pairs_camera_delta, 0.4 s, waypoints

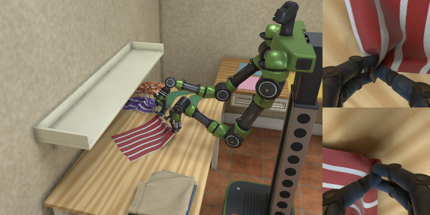R -9 48 2105, -6 85 53, 78 -30 56, 0, tips 0 -2 141, 12 4 143, -12 4 143. L 83 141 1959, -3 85 52, -49 -47 73, 0, tips 0 5 141, 12 -7 144, -12 -6 144. Base. Camera 1182, -2 -86 -51

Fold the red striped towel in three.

R: position x=+18 y=-40 z=-23 rotation rx=+0.6 ry=-1.6 rz=+2.0 grip=+1 thumb thumb_x=+0 thumb_y=+14 thumb_z=-8 index index_x=+0 index_y=-12 index_z=-6 middle middle_x=+0 middle_y=-11 middle_z=-5 | L: position x=-16 y=-36 z=-33 rotation rx=+0.2 ry=+5.4 rz=+8.0 thumb thumb_x=+0 thumb_y=-15 thumb_z=-8 index index_x=+0 index_y=+13 index_z=-6 middle middle_x=+0 middle_y=+13 middle_z=-6 | base forward=+0 left=+0 turn_left=+0.0
